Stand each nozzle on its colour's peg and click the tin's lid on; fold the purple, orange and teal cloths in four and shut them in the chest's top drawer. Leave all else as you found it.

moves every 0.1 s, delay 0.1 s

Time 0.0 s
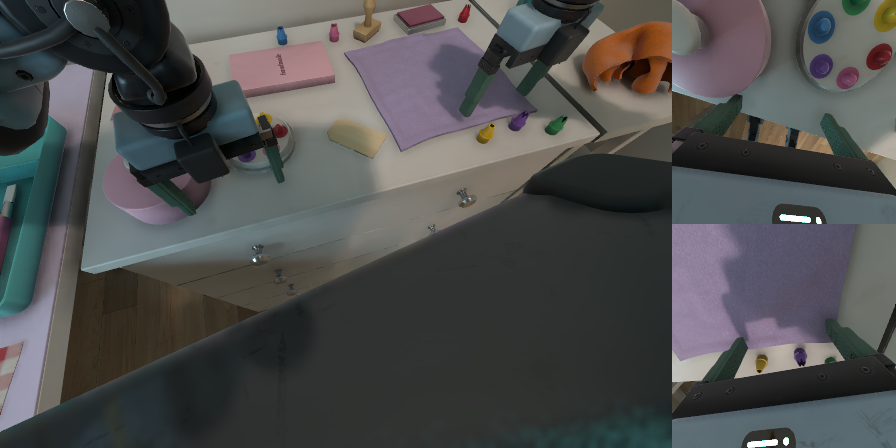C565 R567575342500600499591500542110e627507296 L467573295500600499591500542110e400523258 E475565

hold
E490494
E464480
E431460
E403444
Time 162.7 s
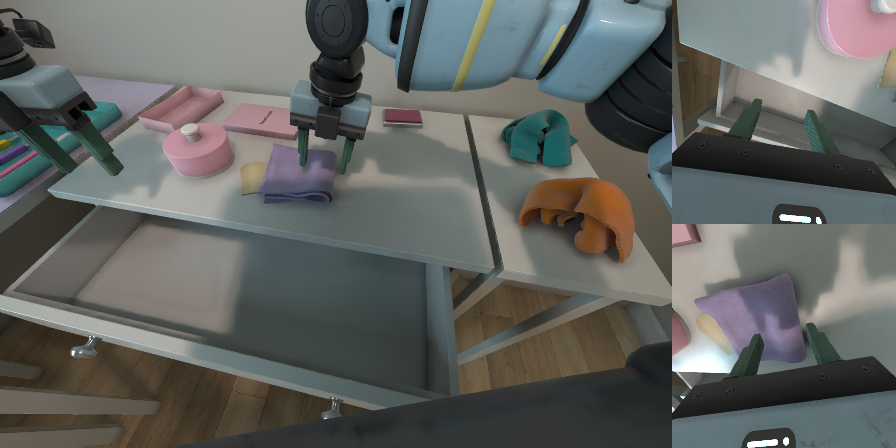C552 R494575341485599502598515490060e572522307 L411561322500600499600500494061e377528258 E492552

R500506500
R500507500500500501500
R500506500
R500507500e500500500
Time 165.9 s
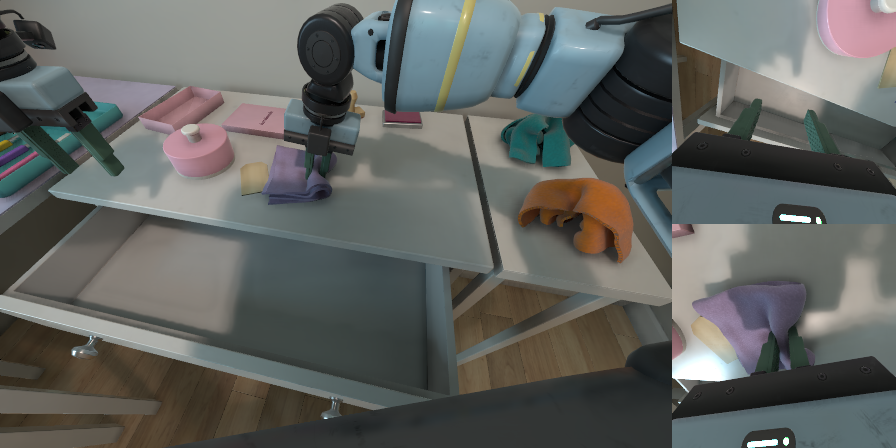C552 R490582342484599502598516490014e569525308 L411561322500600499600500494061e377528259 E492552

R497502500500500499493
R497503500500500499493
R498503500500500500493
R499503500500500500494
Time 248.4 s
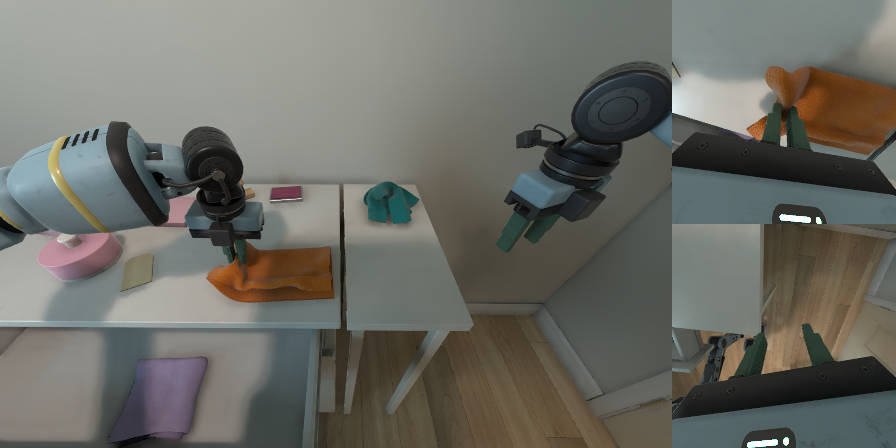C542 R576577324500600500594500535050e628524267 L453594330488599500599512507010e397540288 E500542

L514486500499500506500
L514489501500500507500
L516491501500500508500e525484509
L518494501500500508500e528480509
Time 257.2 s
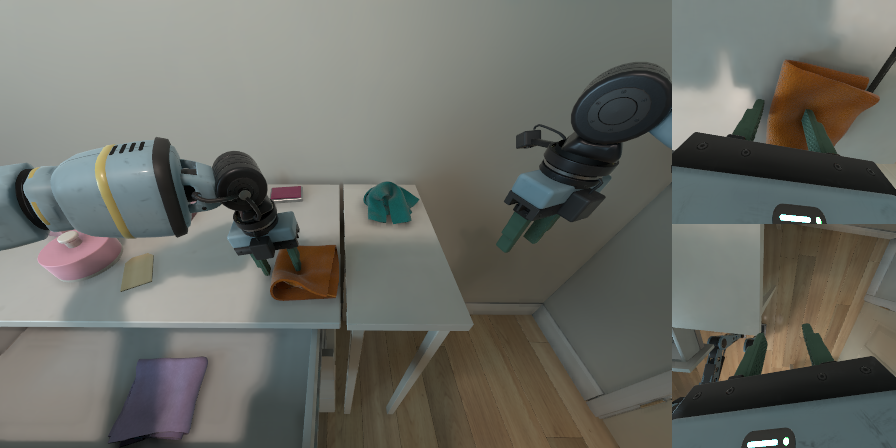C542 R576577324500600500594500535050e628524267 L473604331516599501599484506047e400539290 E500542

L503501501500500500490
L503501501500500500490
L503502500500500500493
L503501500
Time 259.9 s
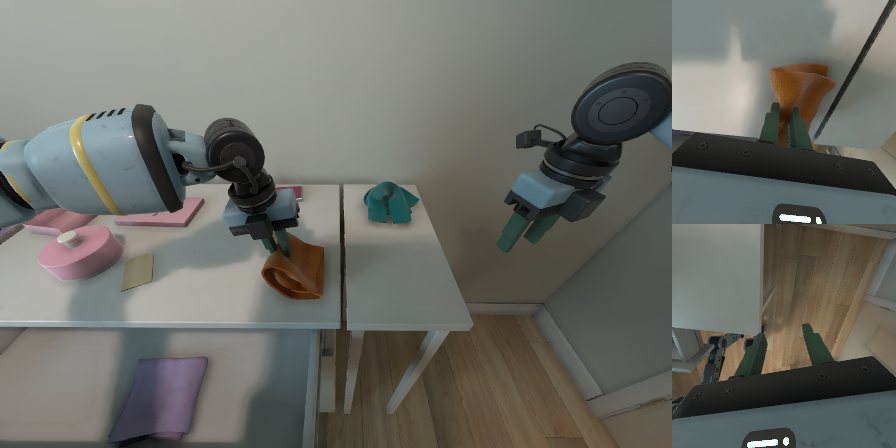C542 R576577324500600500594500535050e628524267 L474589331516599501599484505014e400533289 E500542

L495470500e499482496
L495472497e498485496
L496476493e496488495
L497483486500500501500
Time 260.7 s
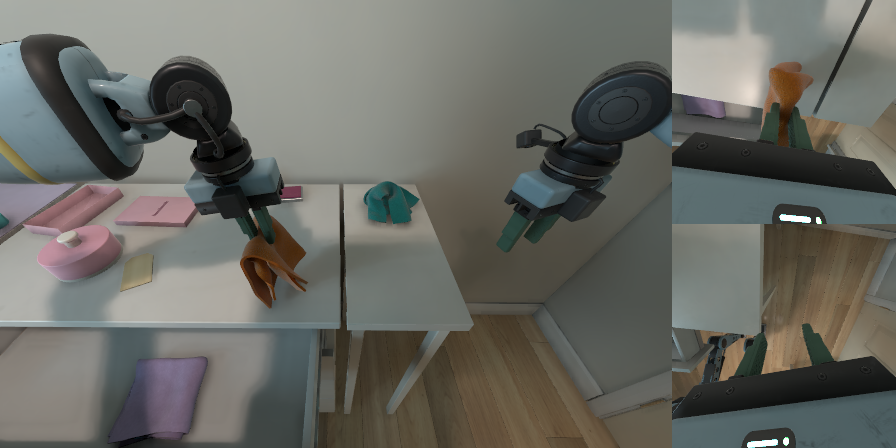C542 R576577324500600500594500535050e628524267 L471574319514599501599486504014e395524284 E500542

L498500469499501501500
L498499469499501502500e490494492
L498499469e491493492
L498499469500502501500e493495493
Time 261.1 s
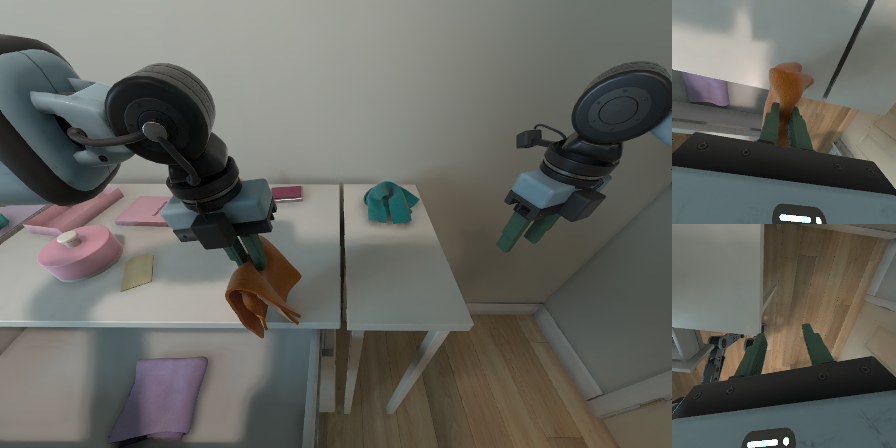C542 R576577324500600500594500535050e628524267 L470574305512599500599488503014e391522281 E500542

L498500469500502501500e492496493
L498500469e495496494
L498500469499501501500e495495494
L498501471499501502500
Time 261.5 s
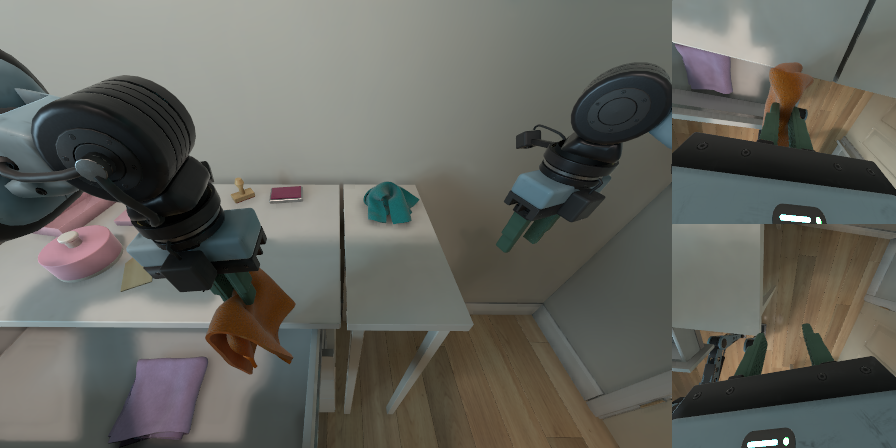C542 R576577324500600500594500535050e628524267 L469574292511599500599489501014e388520278 E500542

L498503473500501502500
L499509478500501501500
L499515484
L500522492
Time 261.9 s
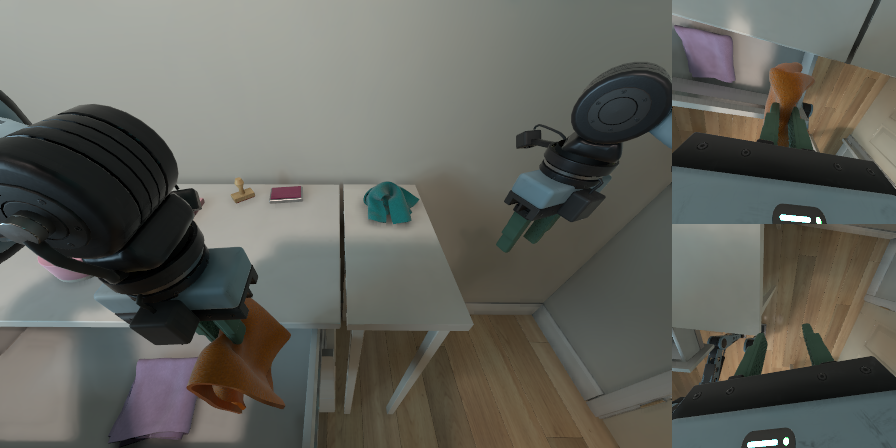C542 R576577324500600500594500535050e628524267 L468578282509600500600491500014e387521277 E500542

L501527497
L501531499e502513506
L501531499e504513506
L501531500e502514506
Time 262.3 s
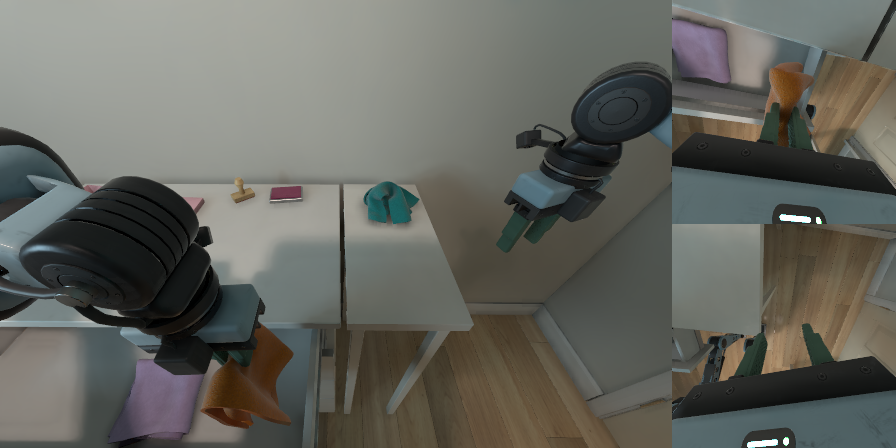C542 R576577324500600500594500535050e628524267 L469590281509600500600491500014e388527280 E500542

L501531500
L501531500
L501530500
L501528500
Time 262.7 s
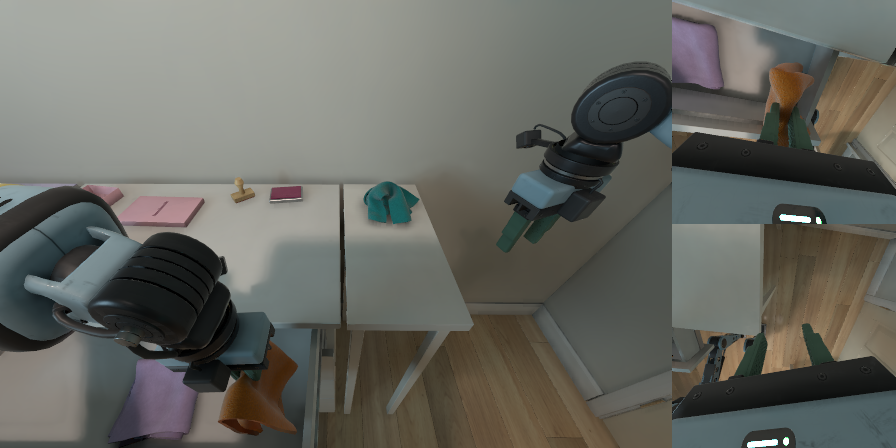C542 R576577324500600500594500535050e628524267 L469604281509600499600491500014e389534283 E500542

L501524500
L501518500
L500512500500501500500
L500506500
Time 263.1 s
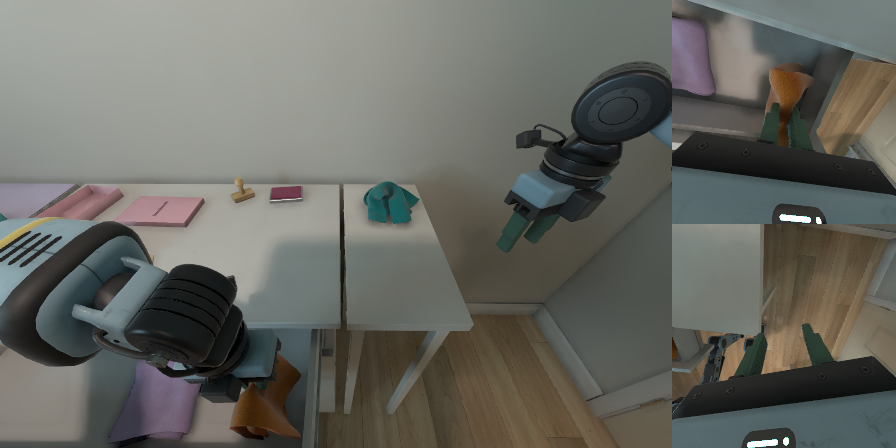C542 R576577324500600500594500535050e628524267 L469612281509600500600491500014e390540284 E500542

hold
hold
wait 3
L503503501
L505507502
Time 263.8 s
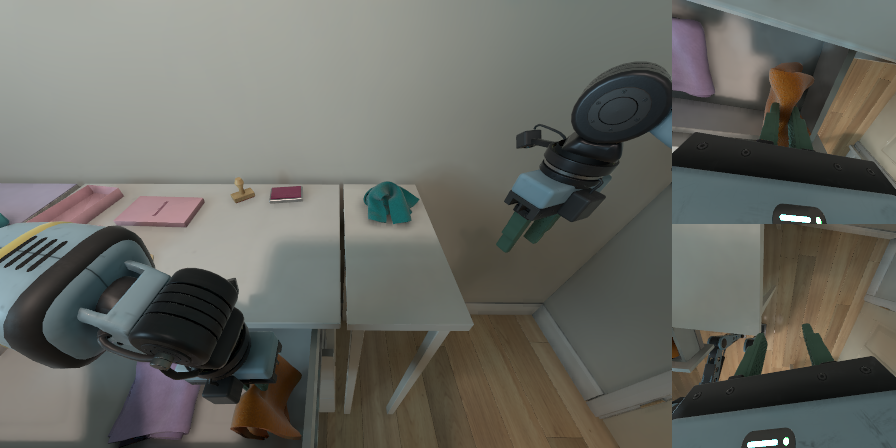C542 R576577324500600500594500535050e628524267 L470613281509600500600491500014e391540284 E500542

L505510502501499500500e507503505
L503512503501499499500e503505502
L498513502500500498500e495508497
L493513502500500497500e488509492
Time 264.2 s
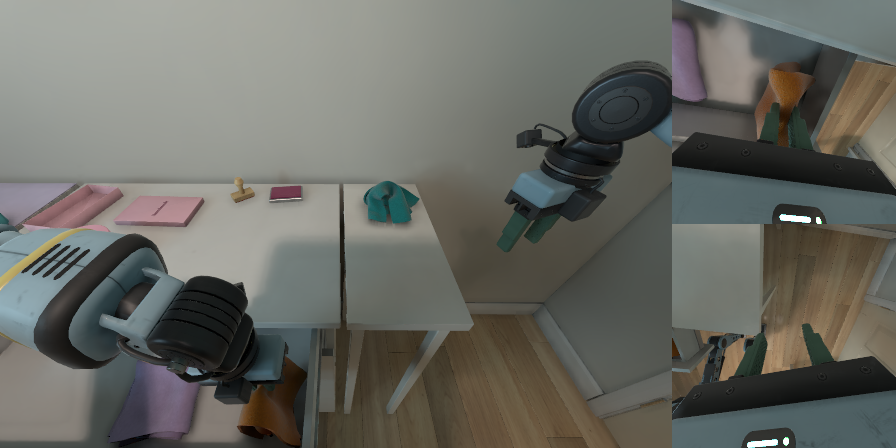C542 R576577324500600500594500535050e628524267 L471618282510599500599490500014e391543285 E500542

L490514501500500496500e484509489
L489513501500500495500
L488511501500500495500
L487510500500500496500
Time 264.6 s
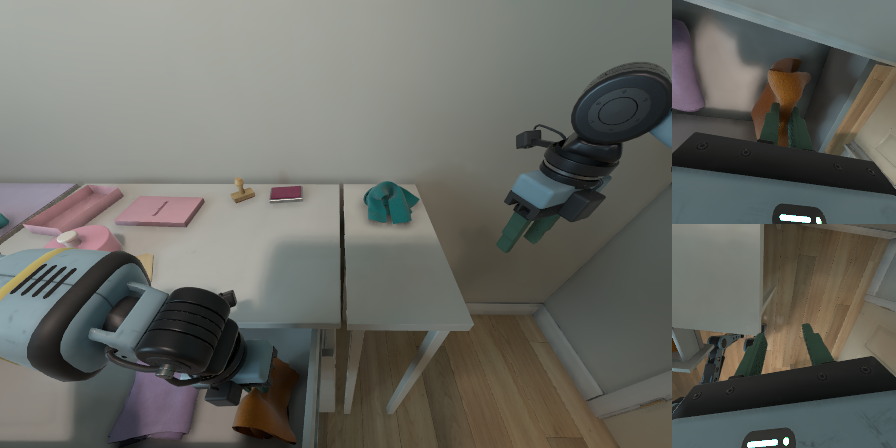C542 R576577324500600500594500535050e628524267 L467623283517599500599483500014e384547279 E500542

L486510500500500496500
L486511501500500495500
L486511501500500495500
L487510500500500496500
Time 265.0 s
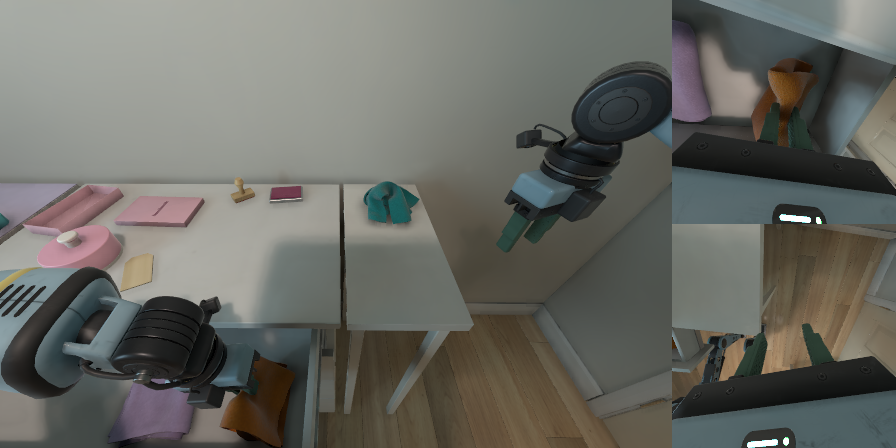C542 R576577324500600500594500535050e628524267 L461628283524597500597476500014e376550271 E500542

L487510500
L486510500
L485510500
L485510500
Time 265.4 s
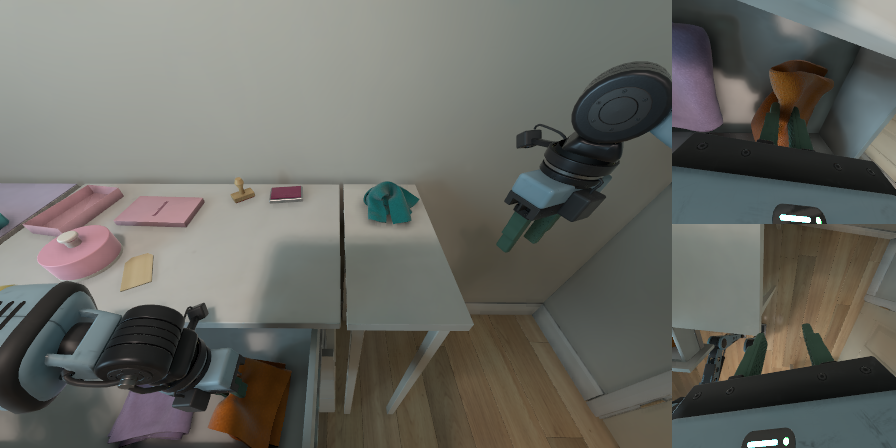C542 R576577324500600500594500535050e628524267 L455632283526597500597474500014e371551265 E500542

L487509500
L489508500
L492506500
L494504500
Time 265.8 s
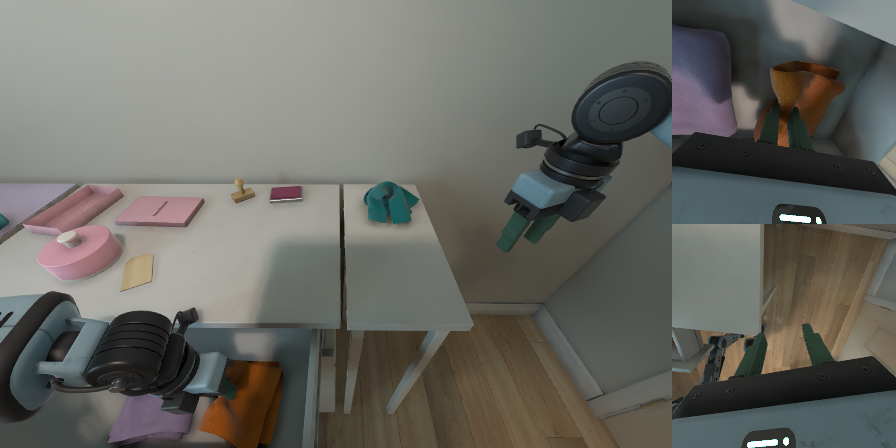C542 R576577324500600500594500535050e628524267 L450635283526597500597474501014e369552261 E500542

L497502500
hold
hold
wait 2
L500502500
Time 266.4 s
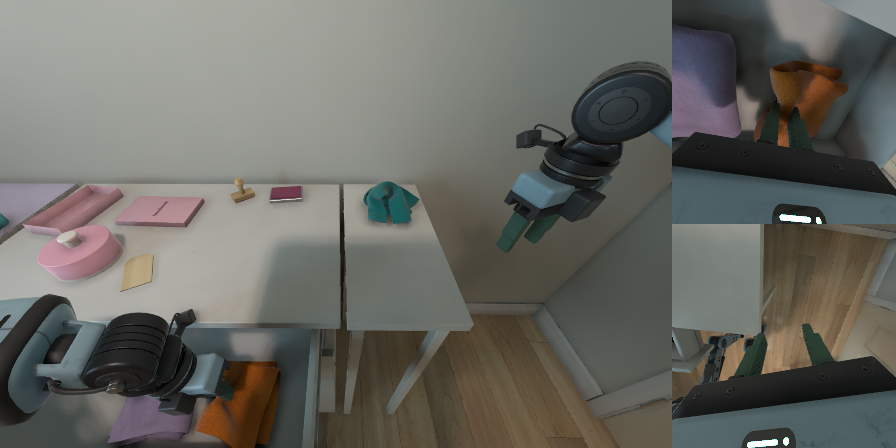C542 R576577324500600500594500535050e628524267 L450636283526597500597474501014e368553261 E500542

L499504500
L499505500e501498502
L499505500e503499503
L499504500
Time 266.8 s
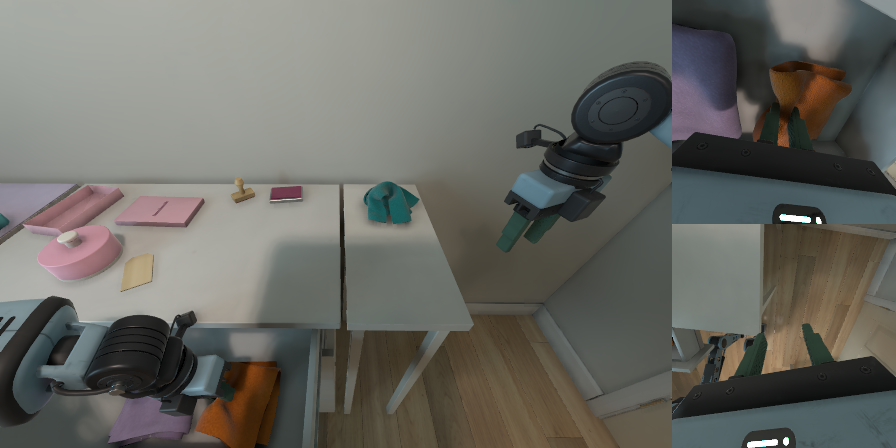C542 R576577324500600500594500535050e628524267 L449638283526597500597474501014e369553262 E500542

L499503500
hold
hold
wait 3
L498500500500501500511
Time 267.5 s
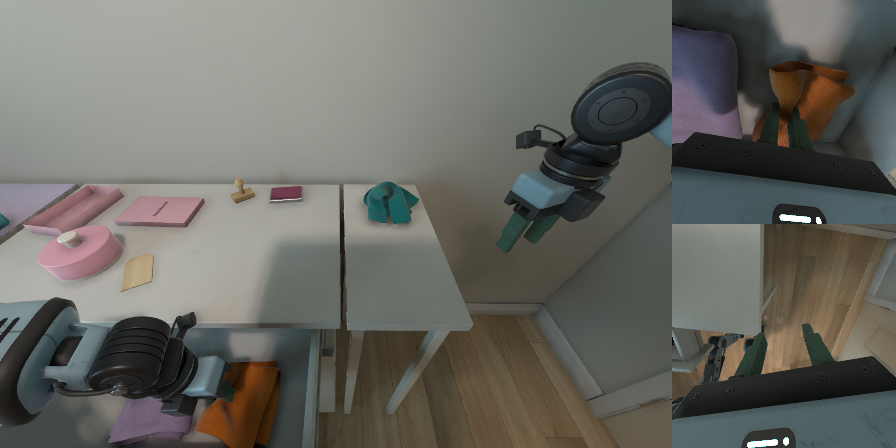C542 R576577324500600500594500535050e628524267 L449639283526597500597474501014e369553261 E500542

L495499500500501500522
L494498500
L494497500500500500513
L494497500
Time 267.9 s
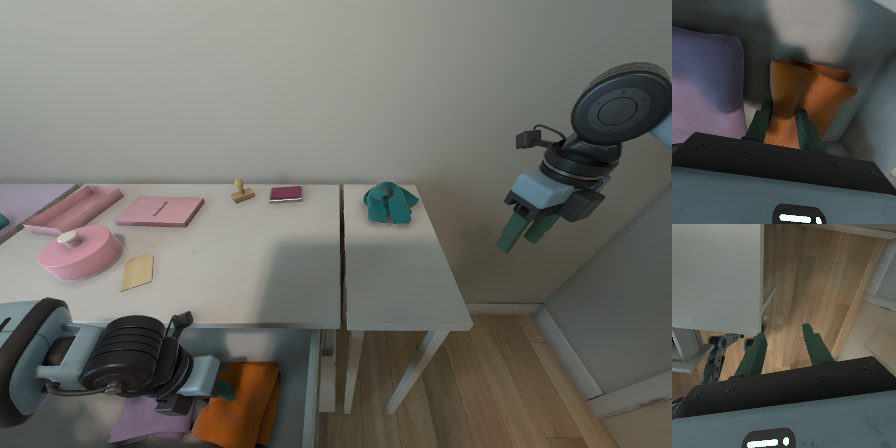C542 R576577324500600500594500535050e628524267 L447638283526597500597474500046e367552259 E500542

L494496500
L494489500
L493480500
L491469501
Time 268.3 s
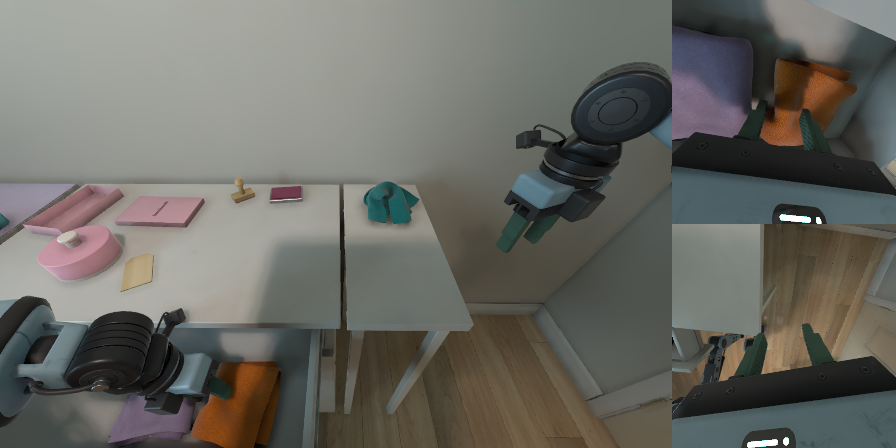C542 R576577324500600500594500535050e628524267 L444633283526597500597474500046e365550255 E500542

L490462501500500501500
L489459502500500504500
L489458502499500506500
Re500500500 L490457503499499507500e499481497
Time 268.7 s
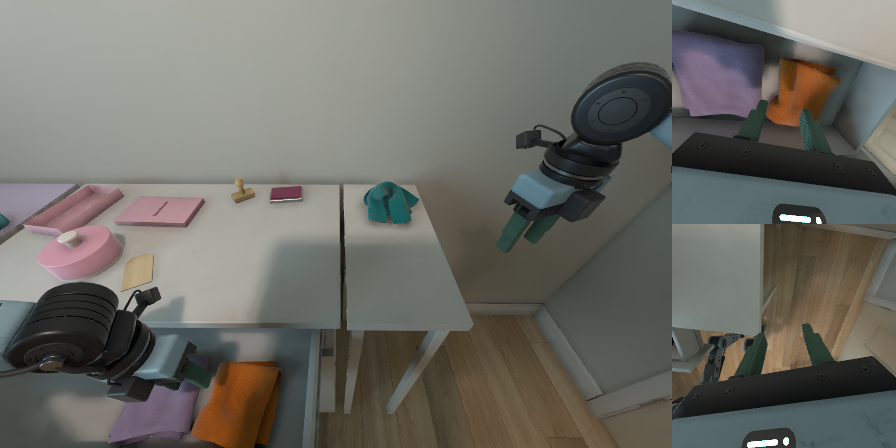C542 R576577324500600500594500535050e628524267 L439615283521598500598479500046e362544249 E500542

L490458504500499508500e501481500
L490459505500500508500e502482501
L491462507500500507494e503482503
L493466516500500506500e506485509
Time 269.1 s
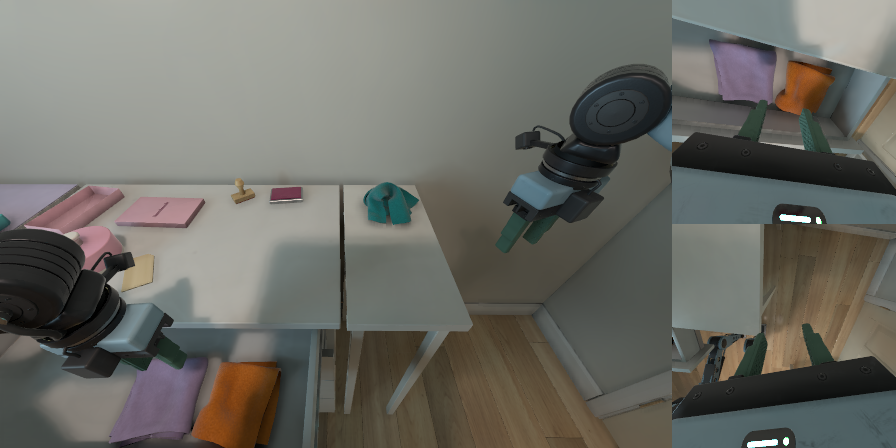C542 R576577324500600499594500535050e628524267 L435598286510599501599490500046e362536249 E500542

L496469525499500505500e510484516
L498474532499500504500
L500477535500500504500
L500480532500500504500
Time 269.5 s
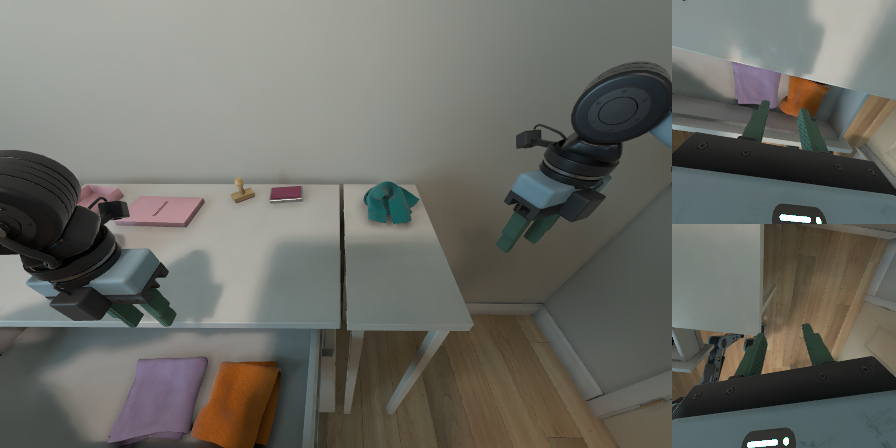C542 R576577324500600500594500535050e628524267 L434587296505600500600495500040e366531254 E500542

L500482528500500503500
L500486522500500502500
L500491515501500502500
L500496508
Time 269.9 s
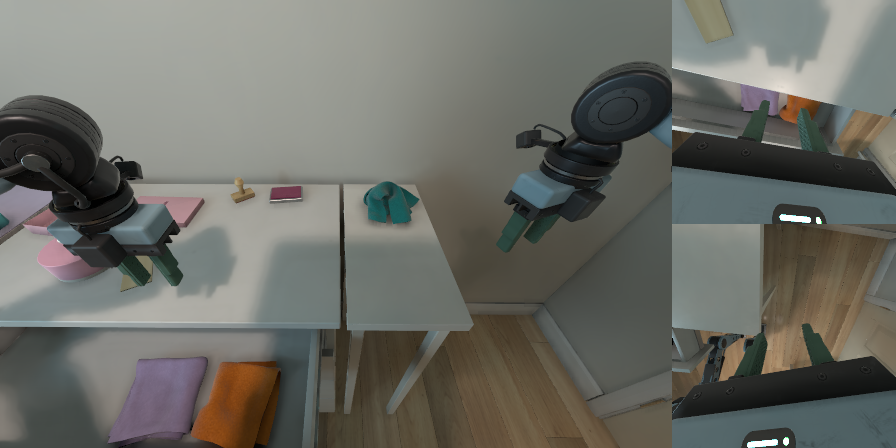C542 R576577324500600500594500535050e628524267 L434580308500600500600500500040e372526263 E500542

hold
L499500500500500500500
hold
R499500501500500500486
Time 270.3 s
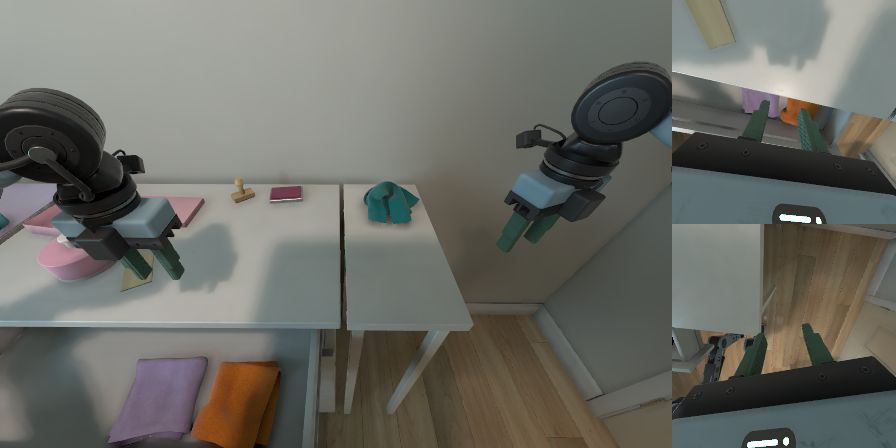C542 R576577324500600500594500535050e628524267 L434579309500600500600500500040e372526263 E500542

R497500503500496499500
R493500506501492499500
R489500510501487499500
R486501512501483499500e488497513
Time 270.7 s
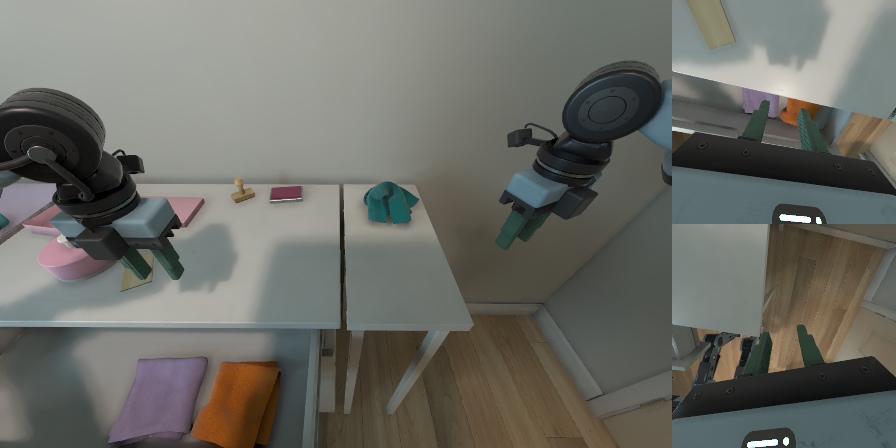C542 R573577326501600500589499545036e626524270 L433579309500600500600500500040e372526263 E500542

R486501513501482499500e488496512
R486501513501482499500e488498512
R485501512501481499500e488500512
R485500513502481499500e487499512
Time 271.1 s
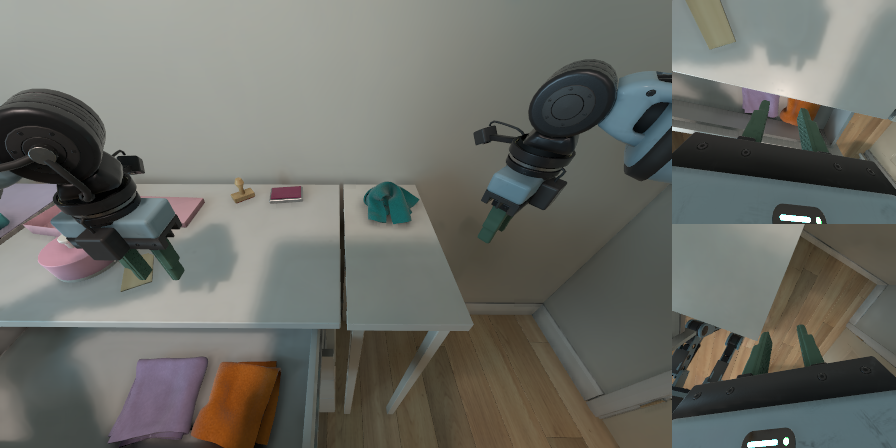C542 R567577332502600502573497568036e620523275 L433579308500600500600500500040e372526263 E500542

R486500513502482499500e487500512
R485501513501482499500e487499511
R485501513501482499500
R485501513502482499500
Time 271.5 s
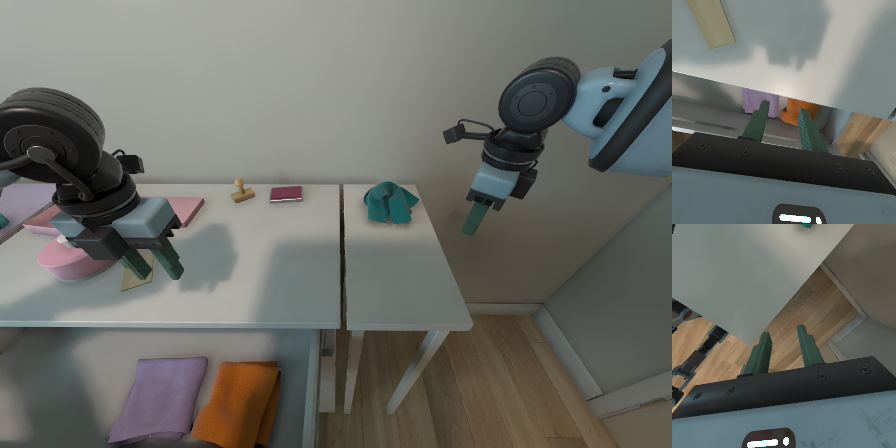C542 R560577337503600504552495585036e614523280 L434579308500600500600500500040e372526263 E500542

R485500513502482499500
R485500512501482499500
R486501513501481499500
R486501513502481499500
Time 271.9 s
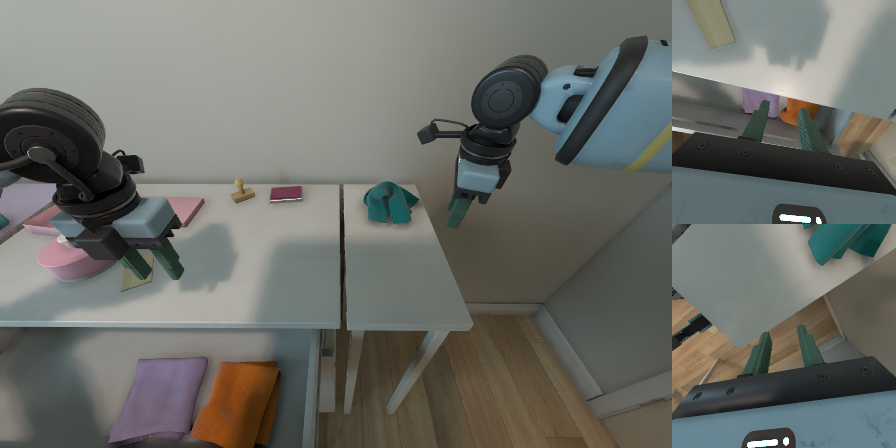C542 R554578343502600507527493596036e608524285 L434579308500600500600500500040e372526263 E500542

R485501513502482499500e486498508
R485500513501482499500
R485500513501482499500
R485502512502482499500
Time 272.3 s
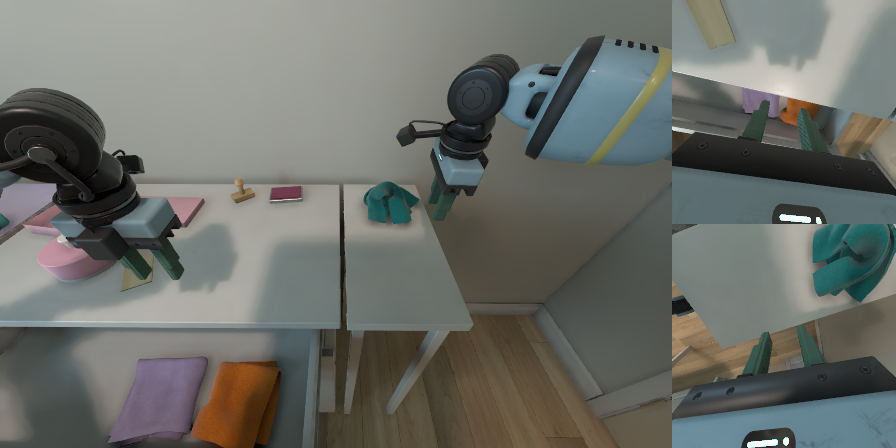C542 R547578348502600509499491600036e602524289 L434579309500600500600500500040e372526263 E500542

R486502512502482499500
R488503512501482498500
R489505511501482498500
R490506511502482498500
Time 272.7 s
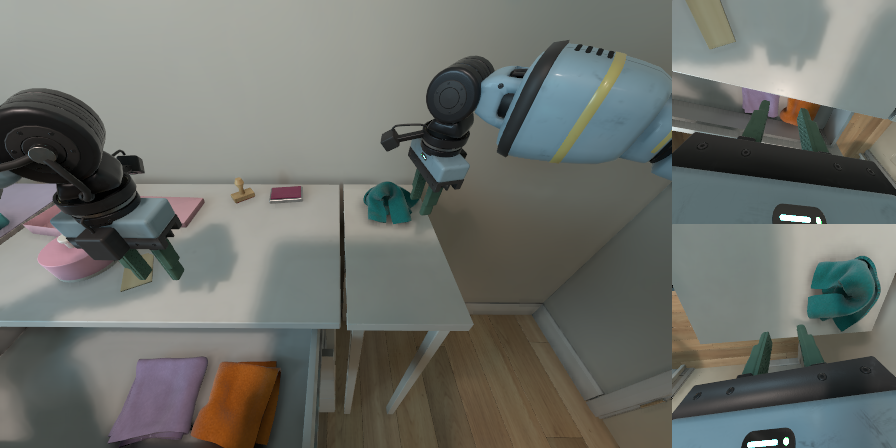C542 R542579353501599511472490595036e596526292 L434579308500600500600500500040e372526263 E500542

R491507511502482497500
R491507510502482497500e488501505
R490507510502482497500
R490507511502482497500
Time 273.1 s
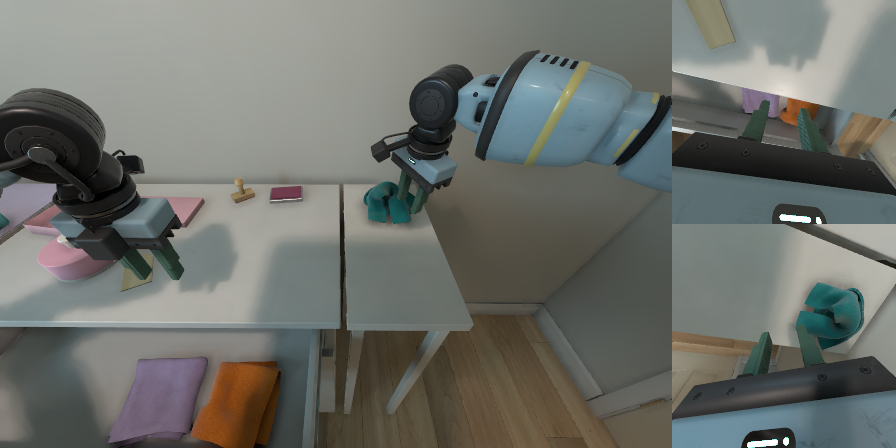C542 R538582358502599514447489584036e590527294 L434579308500600500600500500040e372526263 E500542

R491507511502482497500
R491507511502482497500
R491507510501482497500
R490507510501482497500
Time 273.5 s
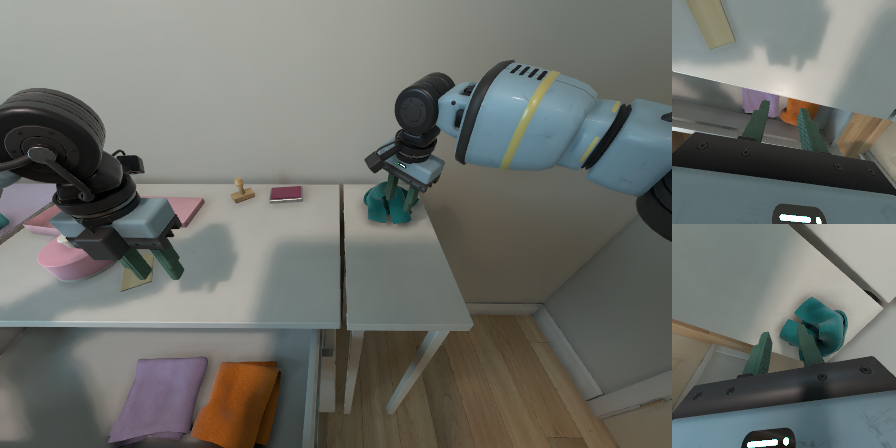C542 R533585362502599516426491566036e585530297 L433579308500600500600500500040e372526263 E500542

R490507511502482497500
R490507511502482497500
R491507510502482497500e488503504
R491507510502483497500e487502503
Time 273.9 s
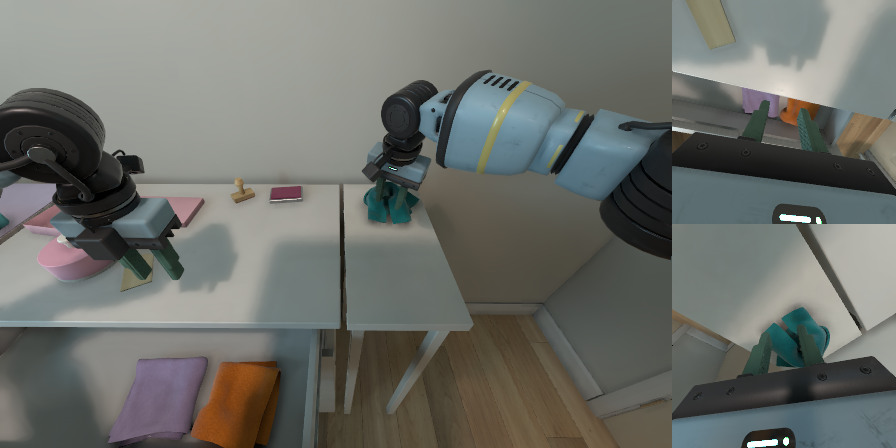C542 R529588367502598519410493543036e579532298 L433579308500600500600500500040e372526263 E500542

R491506509502484498500
R492506508501486498500
R495505506501489498500
R496503504501493499500
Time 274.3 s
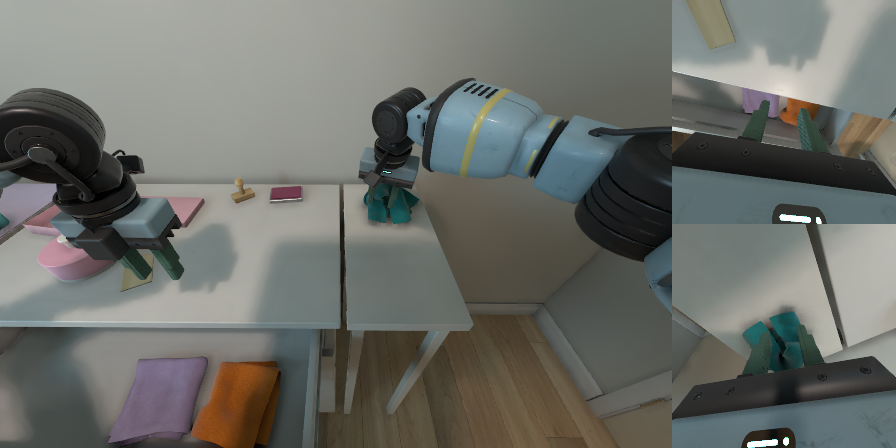C542 R526591370501598520403496523036e575534299 L433579308500600500600500500040e372526263 E500542

R498501502
R499500501500499500500
hold
hold
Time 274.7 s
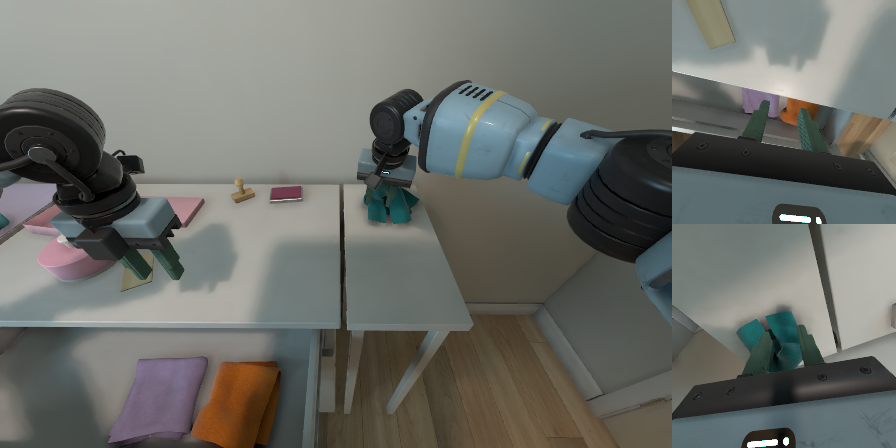C542 R525591371500598521402496520036e574535299 L434579308500600500600500500040e372526263 E500542

R500508501
R500515503
R500518504
R500518504
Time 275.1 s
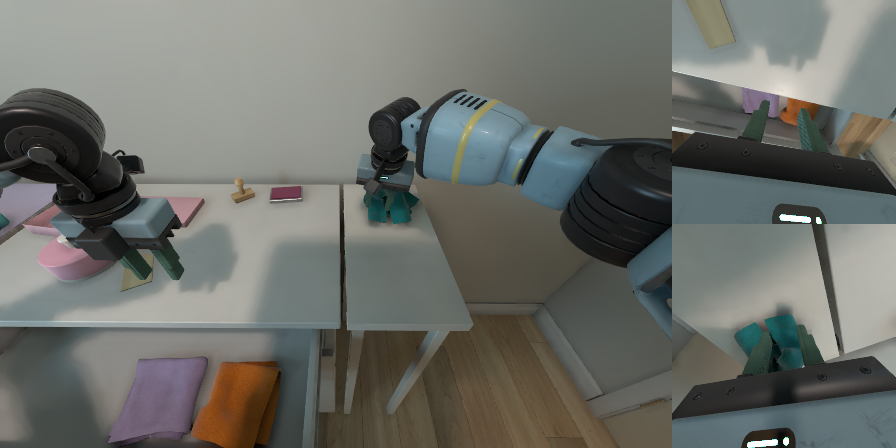C542 R525596372500598521402496520036e573538300 L433579308500600500600500500040e372526263 E500542

R500518503
R500517503
R500515503
R500511502
